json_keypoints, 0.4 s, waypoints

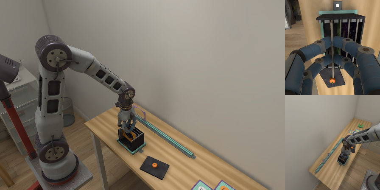R 666 -81 948, -1 0 -100, 100 0 -1, 0, tips 18 -7 146, 18 6 146, -18 6 146, -18 -6 146. Camera 160 -731 1767, 56 59 -58, 72 -70 -1
{"arm": {"points": [667.8, -80.8, 1068.1, 656.5, -81.1, 948.2, 676.5, -81.2, 948.0], "thumb": [18.4, -6.6, 145.7], "index": [18.4, 6.2, 145.8], "middle": [-18.4, 6.4, 145.7], "ring": [-18.4, -6.5, 146.1]}}

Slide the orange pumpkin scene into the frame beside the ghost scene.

{"arm": {"points": [667.8, -81.7, 1053.1, 656.4, -81.0, 933.2, 676.9, -81.1, 933.0], "thumb": [18.4, 11.9, 135.5], "index": [18.4, -20.8, 129.6], "middle": [-18.4, -20.5, 129.8], "ring": [-18.4, 21.2, 129.1]}}
